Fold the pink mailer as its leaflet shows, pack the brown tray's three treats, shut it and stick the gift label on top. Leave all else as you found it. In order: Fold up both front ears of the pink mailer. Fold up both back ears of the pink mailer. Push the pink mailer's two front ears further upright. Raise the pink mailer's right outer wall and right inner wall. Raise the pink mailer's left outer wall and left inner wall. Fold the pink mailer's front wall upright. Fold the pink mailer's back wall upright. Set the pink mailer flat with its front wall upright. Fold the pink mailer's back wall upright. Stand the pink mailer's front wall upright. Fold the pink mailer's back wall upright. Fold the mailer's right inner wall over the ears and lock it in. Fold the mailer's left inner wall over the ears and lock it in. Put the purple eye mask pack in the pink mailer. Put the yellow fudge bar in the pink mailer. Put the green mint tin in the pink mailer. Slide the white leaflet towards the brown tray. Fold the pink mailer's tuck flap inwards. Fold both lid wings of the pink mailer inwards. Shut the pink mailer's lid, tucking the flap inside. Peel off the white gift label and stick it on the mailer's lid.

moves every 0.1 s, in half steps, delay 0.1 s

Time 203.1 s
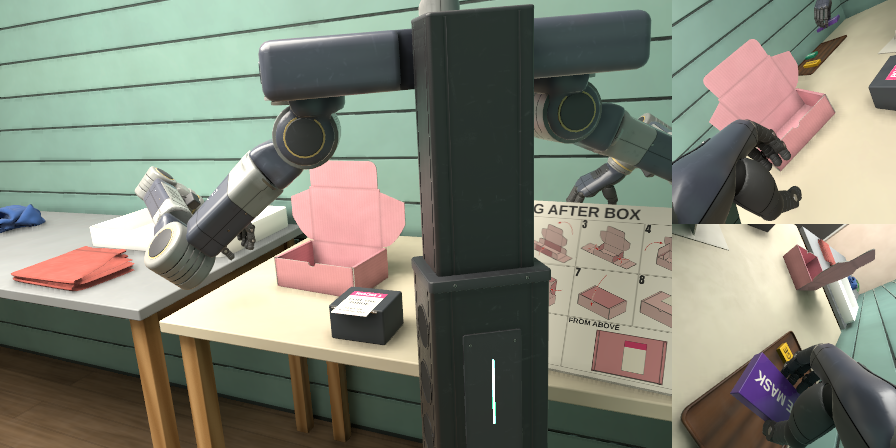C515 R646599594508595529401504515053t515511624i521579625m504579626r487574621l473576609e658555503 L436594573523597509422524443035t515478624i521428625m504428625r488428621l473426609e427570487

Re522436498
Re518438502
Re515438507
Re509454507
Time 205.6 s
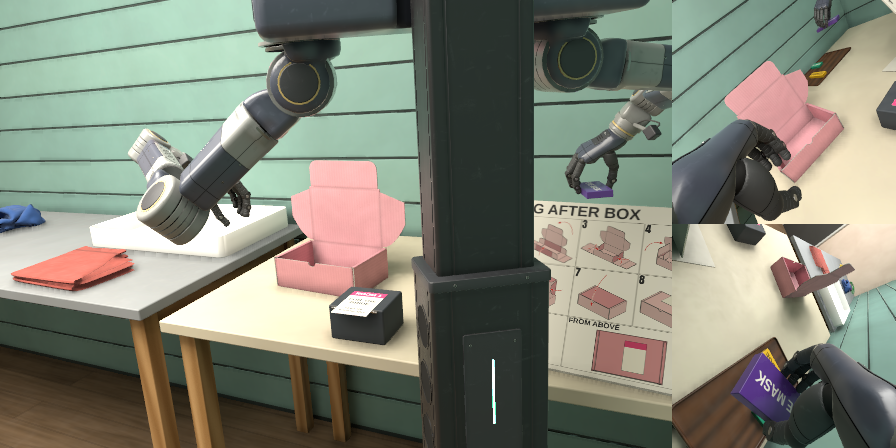C515 R646579594508595530401504515053t515511624i521579625m504579626r488574622l473576609e664515503 L436574573523597509422524443035t515478624i521428625m504428625r488428621l473426609e427550487

R399510514500464502500e491512549
R396508510502466502500e490508547
R396506504500470502500e490504543
R397502496500474502500e488506543
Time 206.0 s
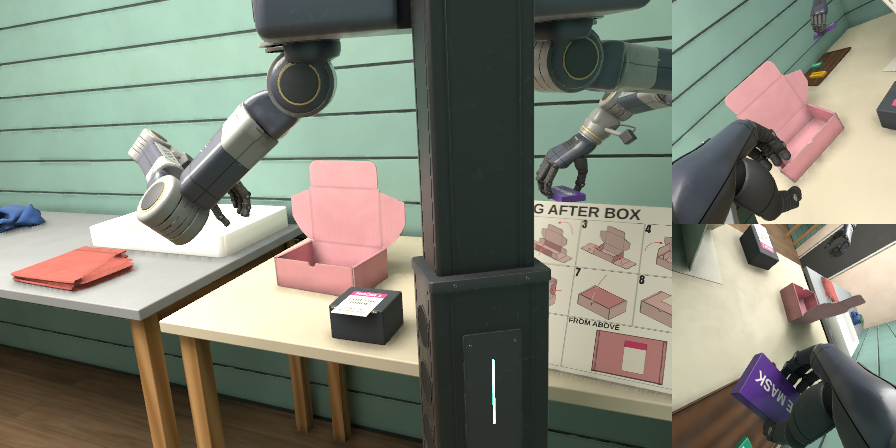C515 R626582596499595531400502491053t515511624i521579625m504579626r488574622l473576609e663517512 L436575573523597509422524443035t515478624i521428625m504428625r488428621l473426609e427550487

R399500489500480502500e489508533
R398500483500484504500e489506531
R397498475500490502500e490500527
R399496471e494496521
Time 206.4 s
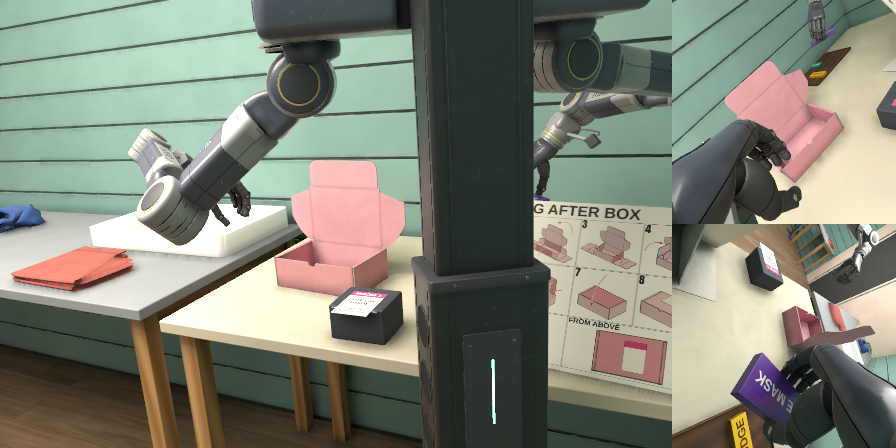C515 R603582595492595530403500475053t515511624i521579625m504579626r488574622l473576609e660518520 L435574573523597509422524443035t515478624i521428625m504428625r488428621l473426609e427550487

R400492467t501512499e492494525
R402490463e491490529
R404490461500502502500e489484533
R404492459e484482542
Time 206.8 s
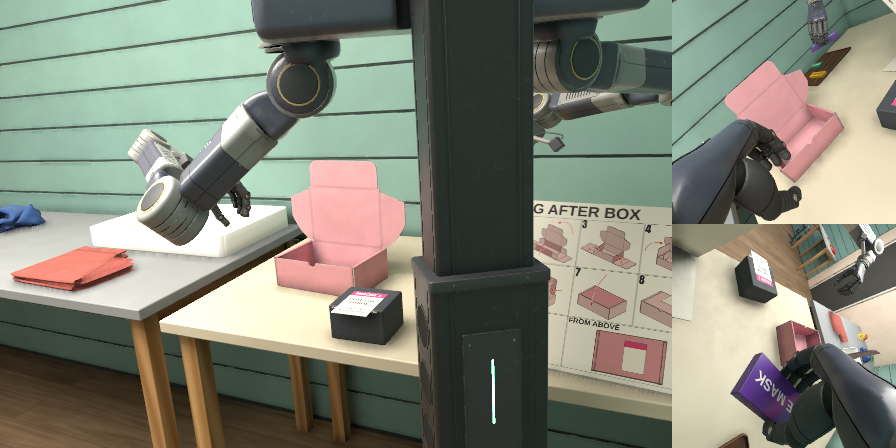C515 R581581588492595530404500473053t515511624i521579625m504579626r488574622l473576609e658516526 L435574573523597509422524443035t515478624i521428625m504428625r488428621l473426609e427550487

R404492461502502502500e477480550
R402490461500504502500
R402490461500504500500
R402490461e449470575
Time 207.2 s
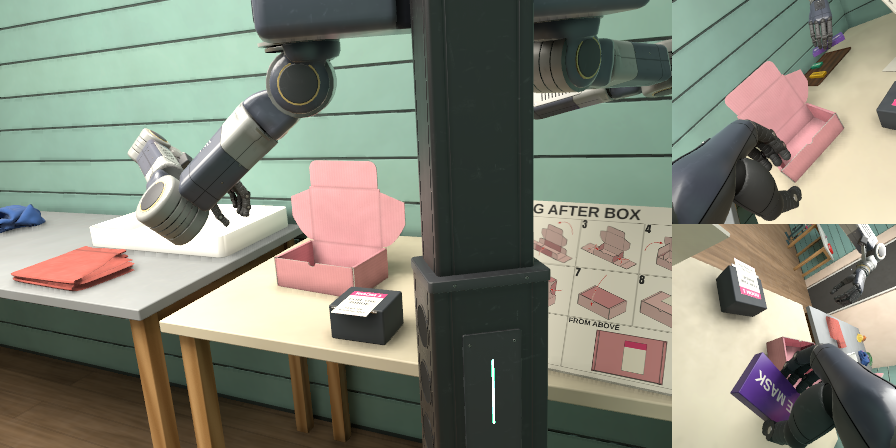C515 R557579579492595530403500476053t515511625i521579625m504579626r488574622l473576609e651510541 L435574573523597509422524443035t515478624i521428625m504428625r488428621l473426609e427550487

R404492461500502502500e437468576
R402492461500504502500e428482573
R400494465500508500500
R399498473500510500500
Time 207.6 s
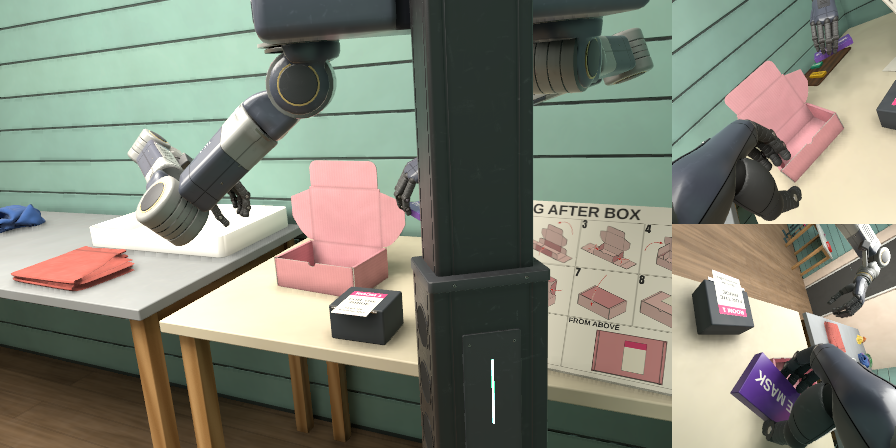C515 R538578572493595531403500477053t516511625i521579625m504579626r488574622l473576609e640505554 L435575573523597509422524443035t515478624i521428625m504428625r488428621l473426609e427551487

R401506491500516502500
R403512511500522502500
R411522532500530502500
R420530550500534502500e412548520
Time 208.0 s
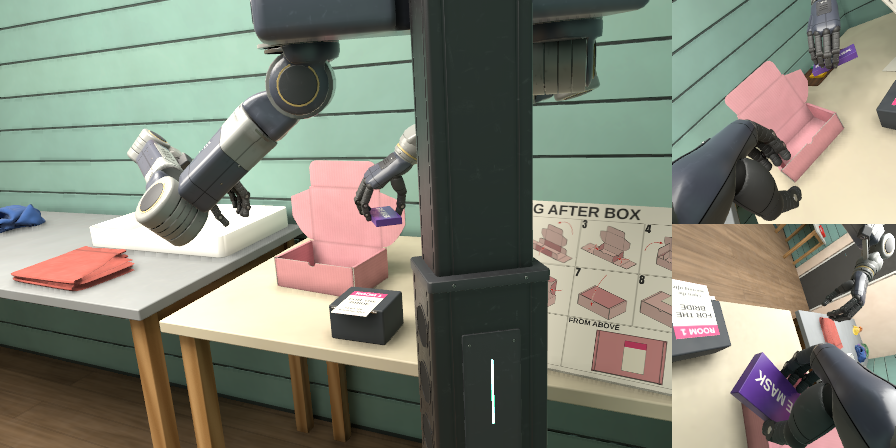C515 R516579570497595531401500488053t516511625i521579625m504579626r488574622l473576609e619514566 L435574573523597509422524443035t515478624i521428625m504428625r488428621l473426609e427551487

R436536564500536502500
R447536573500538500500
R455538577500538500500
R457538578502536502500e430528499
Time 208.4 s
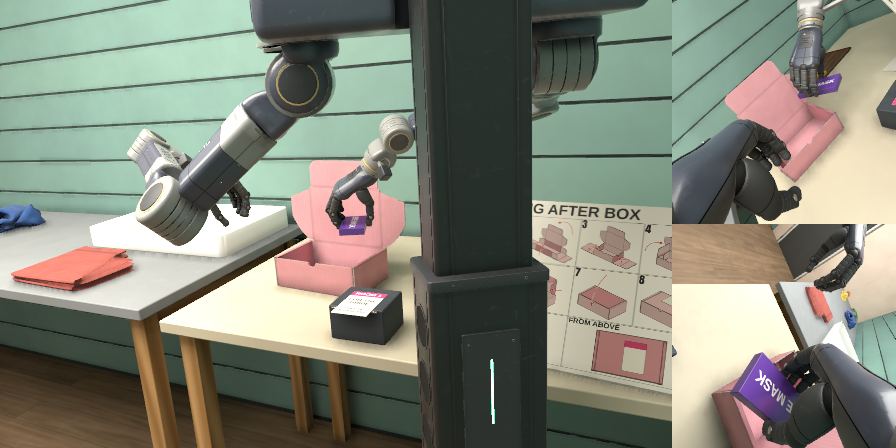C515 R501587583505595530401500515053t516511625i521579625m504579626r488574622l473576609e601524569 L435575573523597509422524443035t515478624i521428625m504428625r488428621l473426609e427550487

R459540580502538502500e425522495
R457538580502538502500e419518492
R457538580500538500500
R461536574500534500500
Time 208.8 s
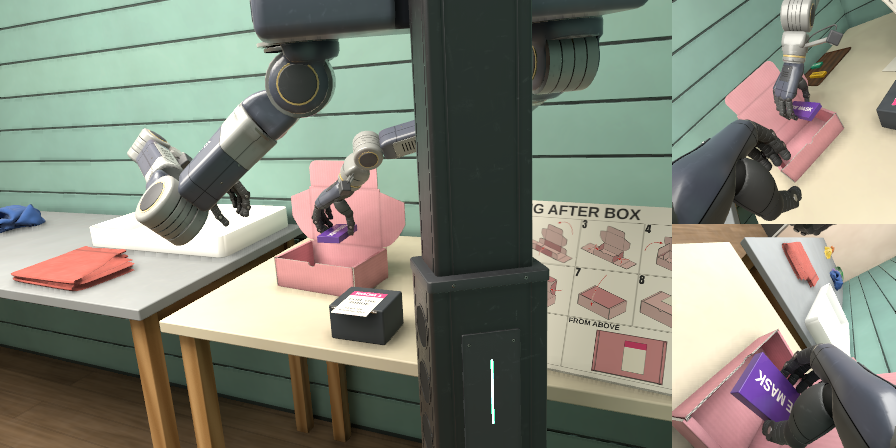C515 R489597602514595528410500544053t516511625i521579625m504579626r488574622l473576609e579530567 L435575573523597509422524443035t515478624i521428625m504428625r488428621l473426609e427551487

R478520546502522502500
R498504518
hold
hold
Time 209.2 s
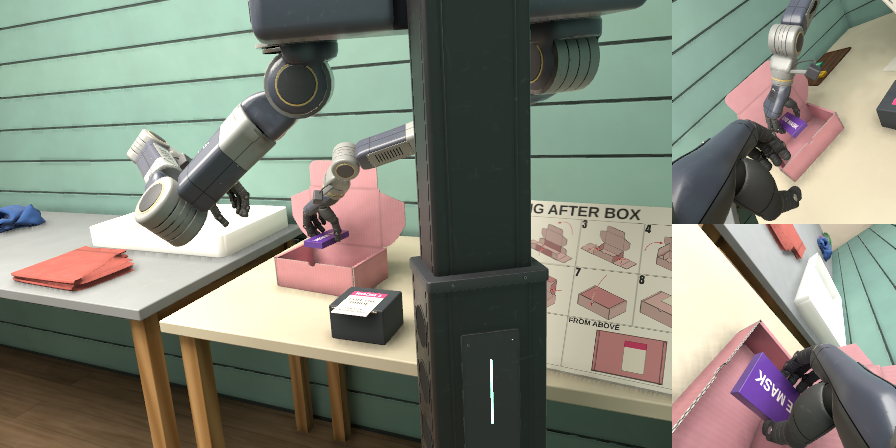C515 R484601610517595526417500556053t516511625i521579625m504579626r488574622l473576609e572531565 L435575573523597509422524443035t515478624i521428625m504428625r488428621l473426609e427550487

hold
hold
hold
R504500498
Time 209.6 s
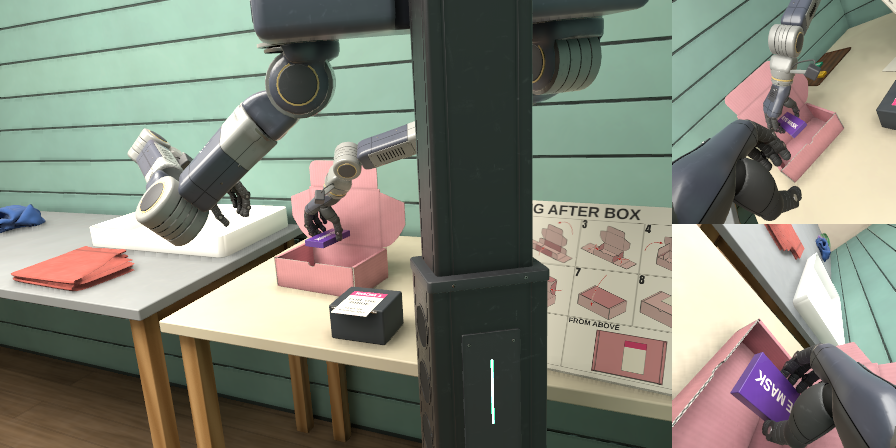C515 R485601611517595526417499556053t516511625i521579625m504579626r488574622l473576609e572531565 L435575573523597509422524443035t515478624i521428625m504428625r488428621l473426609e427550487

hold
hold
hold
hold
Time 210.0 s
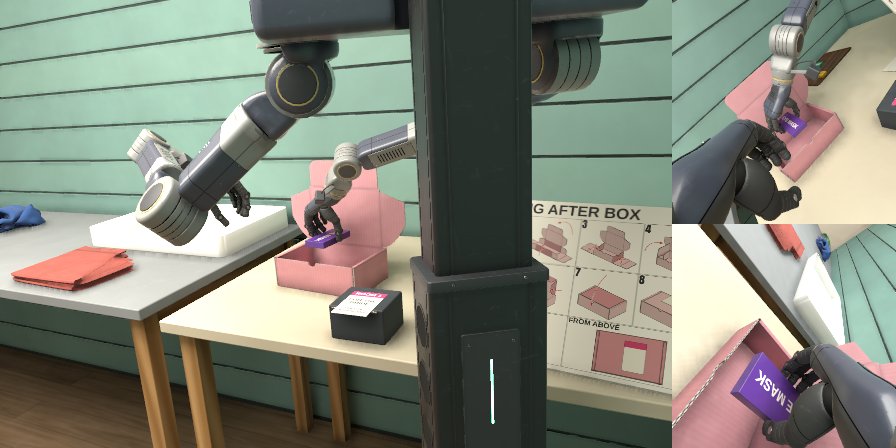C515 R485601611517595526417499556053t516511625i521579625m504579626r488574622l473576609e573531565 L435574573523597509422524443035t515478624i521428625m504428625r488428621l473426609e427550487

R502532500
R502566498
R502578496e472528479
R502570498
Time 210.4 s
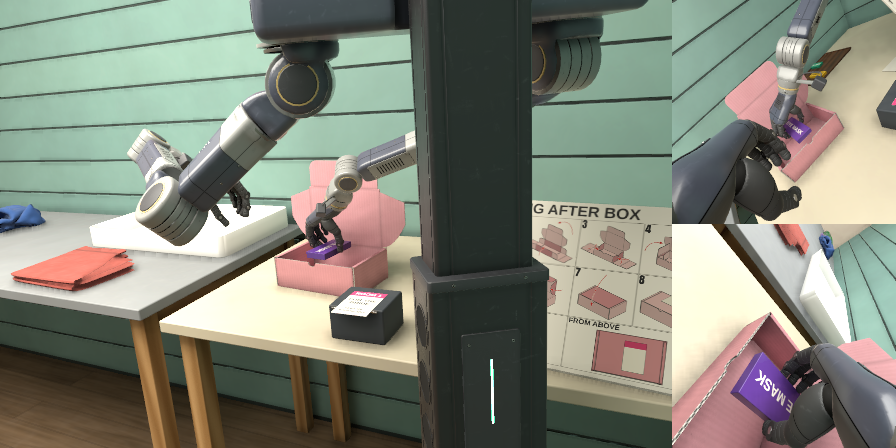C515 R485612611517595526417500556053t516511625i521579625m504579626r488574622l473576609e569535562 L435574573523597509422524443035t515478624i521428625m504428625r488428621l473426609e427550487

R502564500
R502556498
R504544498
R504534498t500510500i500496500m500496499r499499500
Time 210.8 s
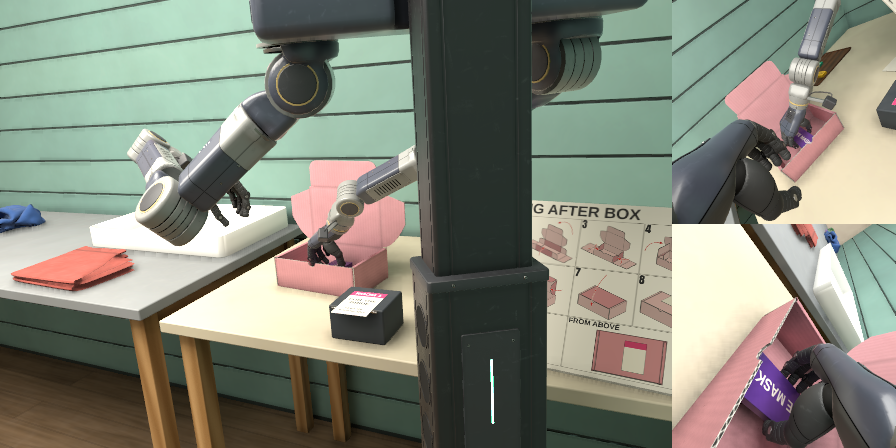C515 R485624611517595526417500556053t516511625i521579625m504579626r488574622l473576609e565540558 L435574573523597509422524443035t515478624i521428625m504428625r488428621l473426609e427550487

R502516498t500503500i500499500m500499500r499500500
Rt500499500i500501500m500501500r500501500l500501500
R502498498t500498500i500502500m500502500r501503500l500503500
Rt500497500i500503500m500503500r501504500l500504500
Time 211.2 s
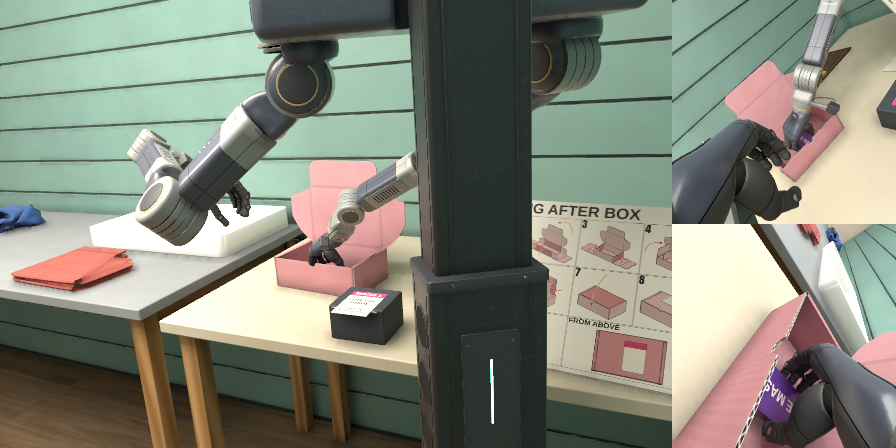C515 R485628611517595526417499556056t516510625i521580625m504580626r488575622l473576609e562542555 L435574573523597509422524443035t515478624i521428625m504428625r488428621l473426609e427550487

Rt500496500i500504500m500504500r500505500l500505500
Rt500492500i500509500m500510500r500514500l500511500
Rt500495500r499513500
hold
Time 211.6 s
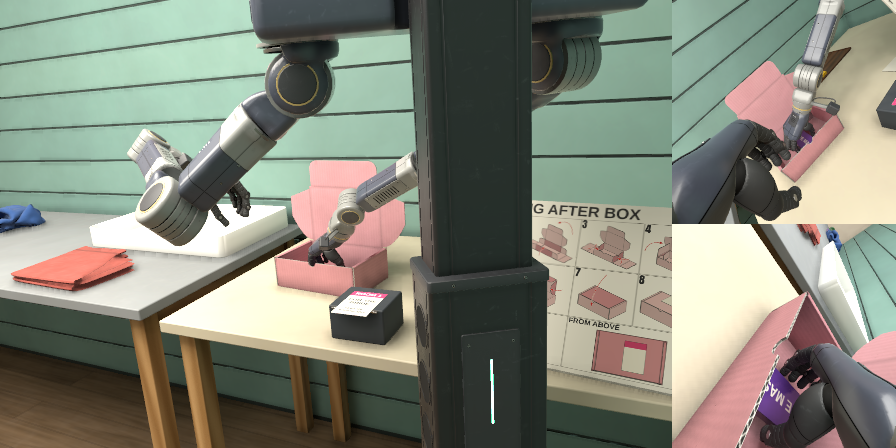C515 R485628611517595526417499556069t516504625i521587626m504588626r488585622l473587610e562542555 L435574573523597509422524443035t515478624i521428625m504428625r488428621l473426609e427550487

Rl500504499
hold
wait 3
R504496496
hold
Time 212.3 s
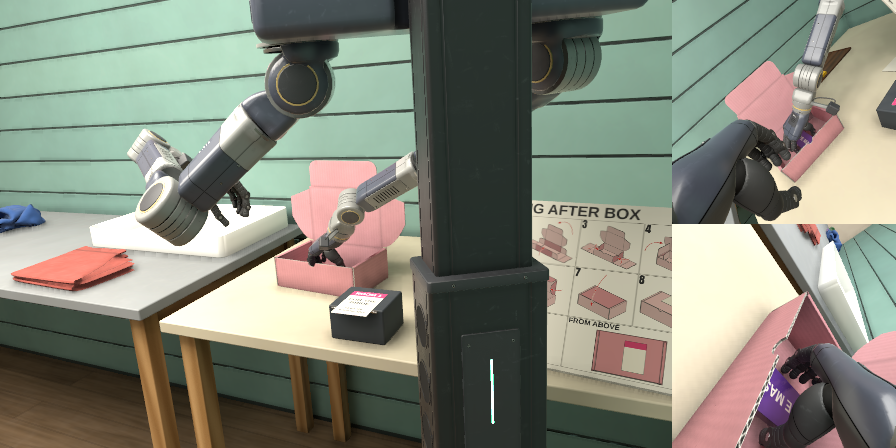C515 R485628611517595526417499556074t515502625i521590625m504591626r487591622l473591609e562542555 L435574573523597509422524443035t515478624i521428625m504428625r488428621l473426609e427550487

hold
hold
R502452496
R502406496t500503500i500496500m500496500r500496500l500497501e542460540
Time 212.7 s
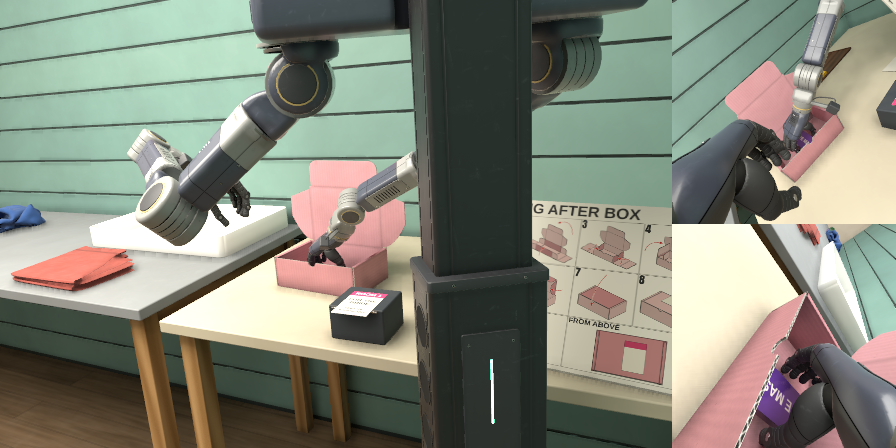C515 R485627610517595526417500556074t515502625i521590625m504591626r487591622l473591609e562542555 L435574573523597509422524443035t515478624i521428625m504428625r488428621l473426609e427550487

R508388495500498500500t500504500i500495500m500495500r500495500e546452544
R515394485498494500500e550454538
R531408463498482500500t499504500m500497500
R549428441498470498500i500498500
